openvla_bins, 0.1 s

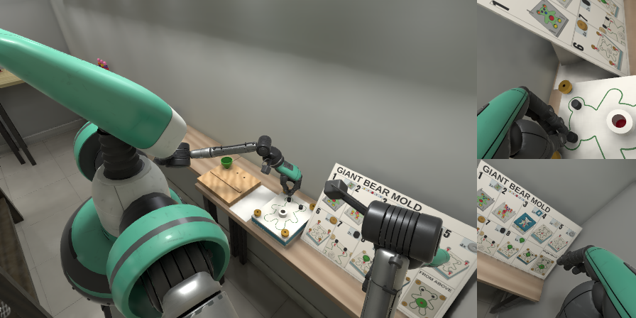R 265 191 467, 3 80 60, 83 -35 43, 96, tips 15 -12 123, 21 106 124, 4 106 125, -13 107 122, -28 104 102. L 196 128 1019, 3 80 60, -98 -9 18, 0, tips 15 -43 123, 22 -50 125, 6 -47 124, -10 -43 56, -22 -42 51. Base. Camera 810, -3 -80 -60

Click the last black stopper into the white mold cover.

128 128 128 128 128 128 255 128 128 128 128 128 128 128 128 128 128 128 128 128 128 128 117 118 134 128 128 128 73 128 144 130 129 116 129 128 114 129 128 128 130 128 128 130 128 128 128
